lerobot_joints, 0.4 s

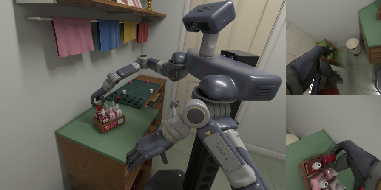R joints 47 90 -99 92 56 -62 66, 581 -220 165, 0 0 -100, 99 -16 0, 24, tips 15 27 124, 24 67 125, 6 67 125, -10 43 56, -22 42 51. L joints 101 62 -55 144 78 -101 28, 293 294 264, 0 0 -100, -100 0 0, 96, tips 15 12 123, 21 -106 124, 4 -106 125, -13 -107 122, -28 -104 102. Torso joints 581. Base. Camera 343 619 678, -6 -89 -45, -100 5 4
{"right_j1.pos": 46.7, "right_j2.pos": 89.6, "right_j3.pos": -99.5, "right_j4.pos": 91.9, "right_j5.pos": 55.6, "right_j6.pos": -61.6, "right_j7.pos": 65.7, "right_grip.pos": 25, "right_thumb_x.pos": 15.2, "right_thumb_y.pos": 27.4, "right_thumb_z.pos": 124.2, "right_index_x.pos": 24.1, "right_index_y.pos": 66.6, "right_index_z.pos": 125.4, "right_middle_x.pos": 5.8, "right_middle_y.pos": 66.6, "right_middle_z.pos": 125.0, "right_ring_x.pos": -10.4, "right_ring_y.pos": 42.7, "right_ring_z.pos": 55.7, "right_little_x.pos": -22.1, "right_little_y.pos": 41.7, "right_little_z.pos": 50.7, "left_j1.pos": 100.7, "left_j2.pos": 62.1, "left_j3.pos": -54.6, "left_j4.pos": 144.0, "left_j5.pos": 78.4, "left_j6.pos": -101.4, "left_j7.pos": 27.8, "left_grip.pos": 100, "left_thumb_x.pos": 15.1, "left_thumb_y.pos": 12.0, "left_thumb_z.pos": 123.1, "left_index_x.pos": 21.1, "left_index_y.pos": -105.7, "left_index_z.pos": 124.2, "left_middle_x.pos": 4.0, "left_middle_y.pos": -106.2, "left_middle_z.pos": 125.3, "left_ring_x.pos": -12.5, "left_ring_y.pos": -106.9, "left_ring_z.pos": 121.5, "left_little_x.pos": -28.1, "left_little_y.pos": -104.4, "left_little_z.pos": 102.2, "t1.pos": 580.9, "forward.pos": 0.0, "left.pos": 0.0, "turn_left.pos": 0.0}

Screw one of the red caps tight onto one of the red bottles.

{"right_j1.pos": 29.6, "right_j2.pos": 87.2, "right_j3.pos": -97.2, "right_j4.pos": 79.3, "right_j5.pos": 53.6, "right_j6.pos": -93.9, "right_j7.pos": 108.4, "right_grip.pos": 9, "right_thumb_x.pos": 17.1, "right_thumb_y.pos": 50.6, "right_thumb_z.pos": 115.9, "right_index_x.pos": 22.3, "right_index_y.pos": 55.8, "right_index_z.pos": 122.2, "right_middle_x.pos": 5.5, "right_middle_y.pos": 56.3, "right_middle_z.pos": 120.8, "right_ring_x.pos": -10.7, "right_ring_y.pos": 42.9, "right_ring_z.pos": 55.5, "right_little_x.pos": -21.4, "right_little_y.pos": 40.9, "right_little_z.pos": 51.4, "left_j1.pos": 101.1, "left_j2.pos": 61.4, "left_j3.pos": -55.4, "left_j4.pos": 144.2, "left_j5.pos": 77.6, "left_j6.pos": -101.2, "left_j7.pos": 27.3, "left_grip.pos": 100, "left_thumb_x.pos": 15.1, "left_thumb_y.pos": 12.0, "left_thumb_z.pos": 123.1, "left_index_x.pos": 21.1, "left_index_y.pos": -105.7, "left_index_z.pos": 124.2, "left_middle_x.pos": 4.0, "left_middle_y.pos": -106.2, "left_middle_z.pos": 125.3, "left_ring_x.pos": -12.5, "left_ring_y.pos": -106.9, "left_ring_z.pos": 121.5, "left_little_x.pos": -28.1, "left_little_y.pos": -104.4, "left_little_z.pos": 102.2, "t1.pos": 583.6, "forward.pos": 0.0, "left.pos": 0.0, "turn_left.pos": 0.0}
